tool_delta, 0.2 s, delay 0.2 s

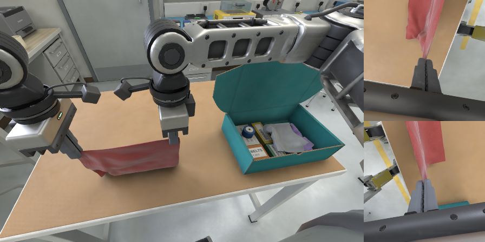R -21 293 228, 0 100 -1, -18 1 98, 2. L -237 293 189, -1 100 0, 18 0 -98, 2. Base. Head -17 46. Camera 465, 0 72 70, 100 0 0

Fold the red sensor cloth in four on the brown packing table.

R500472528500500500503 L501528527500500500498 B500500500
